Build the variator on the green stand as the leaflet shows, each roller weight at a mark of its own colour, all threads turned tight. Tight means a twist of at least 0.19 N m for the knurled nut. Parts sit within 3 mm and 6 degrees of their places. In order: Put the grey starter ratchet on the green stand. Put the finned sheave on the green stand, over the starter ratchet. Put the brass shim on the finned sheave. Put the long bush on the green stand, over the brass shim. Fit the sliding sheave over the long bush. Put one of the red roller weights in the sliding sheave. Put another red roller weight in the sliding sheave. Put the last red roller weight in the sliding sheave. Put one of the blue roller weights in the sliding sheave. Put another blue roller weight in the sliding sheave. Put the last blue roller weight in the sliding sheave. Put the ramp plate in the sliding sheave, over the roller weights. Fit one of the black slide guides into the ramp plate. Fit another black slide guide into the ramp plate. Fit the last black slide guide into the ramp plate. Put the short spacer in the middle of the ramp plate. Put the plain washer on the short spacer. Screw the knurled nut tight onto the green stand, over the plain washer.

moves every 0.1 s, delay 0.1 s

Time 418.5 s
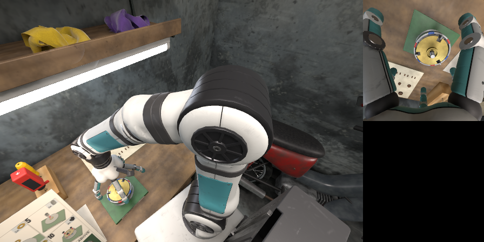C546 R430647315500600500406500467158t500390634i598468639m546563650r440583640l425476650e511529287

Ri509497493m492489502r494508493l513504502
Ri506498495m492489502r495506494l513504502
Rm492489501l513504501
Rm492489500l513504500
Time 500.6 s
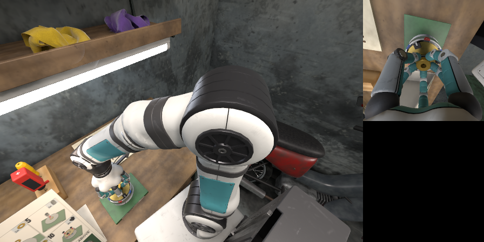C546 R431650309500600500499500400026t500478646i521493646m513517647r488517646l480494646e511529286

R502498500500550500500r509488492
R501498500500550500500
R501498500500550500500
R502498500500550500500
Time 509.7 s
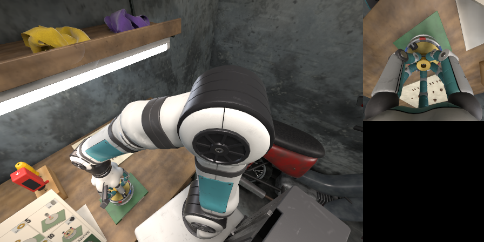C546 R431650309501600500426500567026t500478647i521493646m512517646r488517646l480493646e511529286

R501499499500551501500
R501499499500552500500
R501499500500553500500
R501499500500553500500
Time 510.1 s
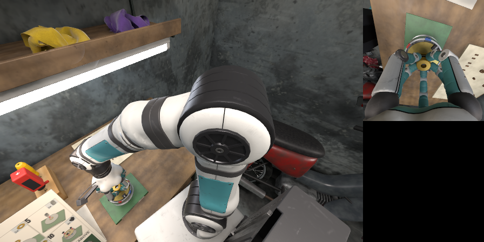C546 R431650309501600500495500600026t500479647i521493646m512517647r488517646l480494646e511529286

R501499500500552501500
R501499500500552501500
R501499500500552500500
R500499500500552500500
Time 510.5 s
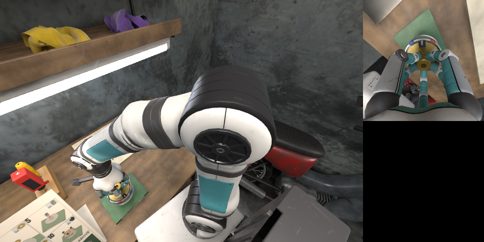C546 R431650309500600500569500573026t500479647i521493646m513517647r488517646l480494646e511529286

R500499500500552500500
R501499500500552500500
R501499500500539500500i485502492
R501499500501517500500
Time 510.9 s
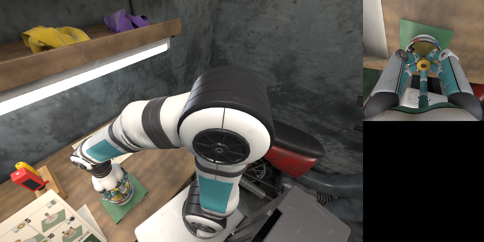C546 R431650309500600499600500504026t500479647i521493646m513517647r488517646l480494646e511529286

Rt500511495i487502494m493488494r506489494l514501493
R501499500500500500500t500510496i489501495m494491495r504492496l512501494
Rt500509496i490501495
Rt500505498i495501498m497496498r502496498l506500498
R501499501500499500500t500500499i499500500m499500500r500499500l501500500
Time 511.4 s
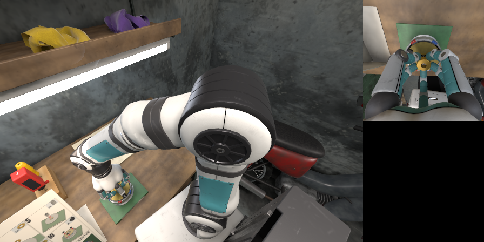C546 R431650309500600500600500496027t500478647i522493646m513517647r488517646l480493646e511529286

R501499501500498500500i500500499m500501500r500501500l499500500
R501499500500498500500t500499500i500500499
R501499500500485500500i501500499m501500499r500501499l500500499
R501499500500465500500t500499500i501499500m501501499r499501499l499499499
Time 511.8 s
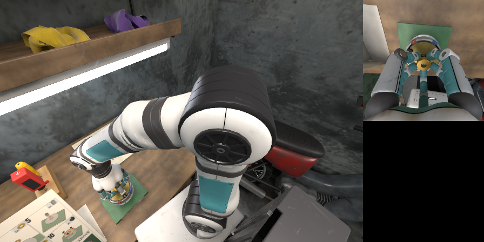C546 R431650309500600500600500502030t500477647i523493646m513519647r487519647l478493647e511529286

R501499500500453500500t500494499i505498500m504504499r497504499l495498499
R501500501500449500500t500495500m504505500r496505500l494498500
R501500501500449500500t500496500m503503501r497504501
R501499500500450500500t500499500i502500501r498502501
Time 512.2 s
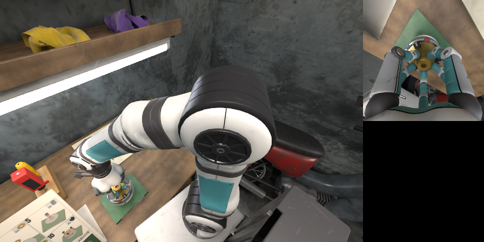C546 R431650309500600500575500567039t500472647i527491646m517523646r484522646l474491646e511529286

R501499500500449500500i500500501m499500500
R501499500499449500500
R501500500499450500500m499500499
R501500501500450500500
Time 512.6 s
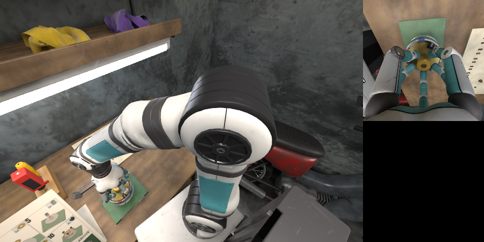C546 R431650309500600500506500600041t500471647i528491647m517523647r483523647l473491646e511529286

R501499501500449500500
R501499500500449500500
R501499500500449500500
R501499500500449500500
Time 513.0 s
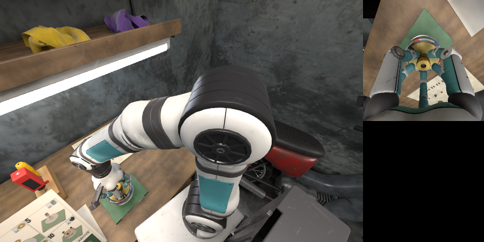C546 R431650309500600500434500575041t500471647i528491647m516523646r483523647l473491646e511529286

R501499500500450500500
R501500500500450500500
R501500501500451500500
R501499501500467500500
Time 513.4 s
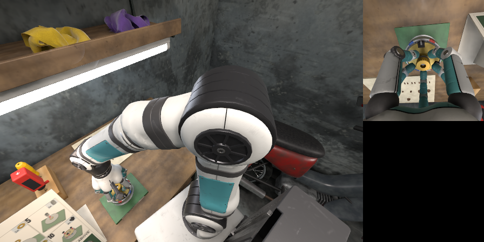C546 R431650309500600500400500498041t500471647i528491647m516523646r483523647l473491646e511529286

R501499500500487500500
hold
hold
R501500501500501500500t500501500i498501500r500499500
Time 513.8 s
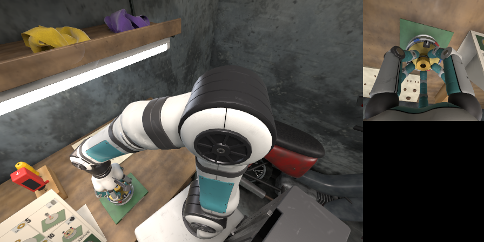C546 R431650309500600500401500487041t500471647i528491647m516523646r483523647l473491646e511529286

Rt500504500i495502500m498497500r503496500l503501500
R501499500500502500500t500505500i495502500m496494500l507502500
Rt500505500i494502499m495492500r503496500l509503500
R501499500500502501500t500505500i494502500m498496500r503496500l504502500
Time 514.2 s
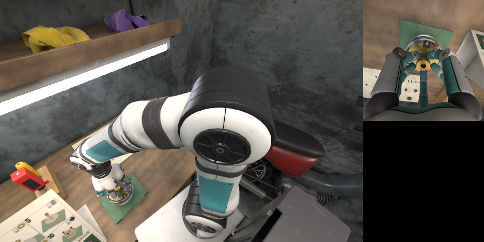C546 R431650309500600500401500489033t500475647i523493647m514520646r485520647l476492646e511529286

R501499500500506501500t500505500m498496500r503496500l502501500
R501500500500524500500t500503499i496501498m497497498r502497498l505502498
R501500500500542500500t500507496i490503494m492491494r506491494l512503494
R501500501500550500500t500511493i484506490m488485490r510486490l519505490
